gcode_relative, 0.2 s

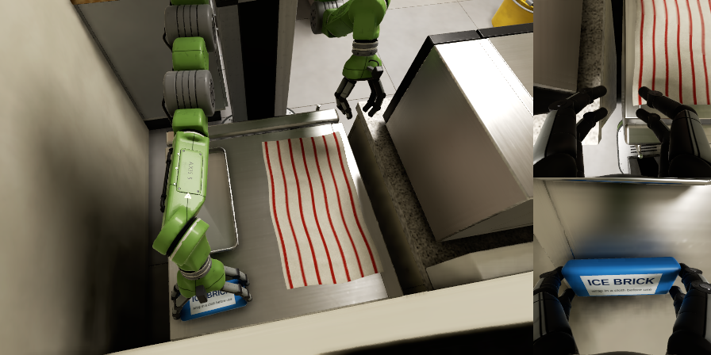R 781 -312 22, 33 0 -94, 2 100 1, 126, tips 18 -81 141, 18 79 142, -18 79 143, -18 -81 142. L 410 168 99, 49 -5 -87, -10 -100 0, 44, tips 18 30 146, 18 -30 147, -18 -30 147, -18 30 147. Base. Camera 857 -208 743, -43 11 -90, 25 97 0

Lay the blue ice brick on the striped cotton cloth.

T1 G91 G1 X-0.4 Y0.1 Z1.8
T1 M100 (index) 0.0 1.1 0.2
T2 G91 G1 X0.0 Y0.0 Z0.0 A0.0 B0.0 C0.0 S43.6
